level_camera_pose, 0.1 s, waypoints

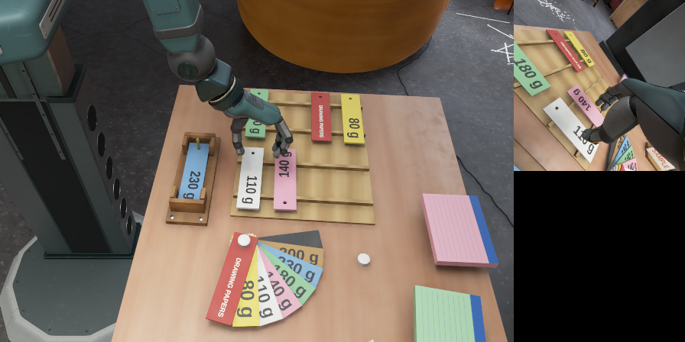R 9 668 625, -2 99 -12, 100 3 8, 53, tips 15 13 125, 21 81 126, 4 81 126. Base. Camera 1583, 1 76 65, 100 -1 0
R502667406498599488600503508053t500500500i500500500m500500500 B500500500

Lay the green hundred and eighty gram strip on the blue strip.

R502667407498599488600502507054t499500500 B458501485
